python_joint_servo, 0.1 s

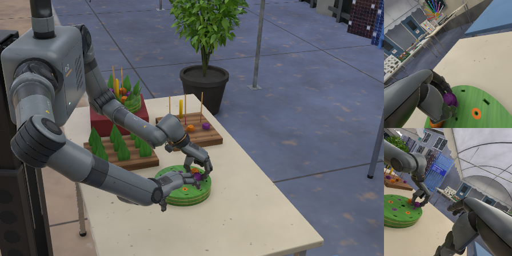R joints 50 85 -89 109 -125 -18 -156, 470 -165 173, 29 41 -87, 66 57 49, 96, tips 17 -13 122, 29 106 123, 6 107 125, -18 107 121. L joints 9 21 -43 100 -7 -67 53, 526 89 76, 0 -1 -100, -100 -2 0, 27, tips 17 -25 123, 25 -69 124, 6 -69 124, -14 -43 56. Torso joints 768. Base. Camera 547 -1357 1038, -3 88 -47, 100 5 3
right.servo_j([0.869, 1.487, -1.551, 1.906, -2.180, -0.309, -2.720])
right.gripper.move(0.096)
right.move_thumb(0.017, -0.013, 0.122)
right.move_index(0.029, 0.106, 0.123)
right.move_middle(0.006, 0.107, 0.125)
right.move_ring(-0.018, 0.107, 0.121)
left.servo_j([0.153, 0.373, -0.753, 1.748, -0.122, -1.164, 0.927])
left.gripper.move(0.027)
left.move_thumb(0.017, -0.025, 0.123)
left.move_index(0.025, -0.069, 0.124)
left.move_middle(0.006, -0.069, 0.124)
left.move_ring(-0.014, -0.043, 0.056)
torso.move(0.768)
base.move(0.000, 0.000, 0.000)

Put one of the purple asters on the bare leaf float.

right.move_index(0.029, 0.106, 0.124)
left.servo_j([0.151, 0.371, -0.756, 1.733, -0.127, -1.149, 0.931])
left.gripper.move(0.013)
left.move_thumb(0.019, -0.038, 0.120)
left.move_index(0.026, -0.063, 0.123)
left.move_middle(0.006, -0.063, 0.122)
left.move_ring(-0.013, -0.042, 0.057)
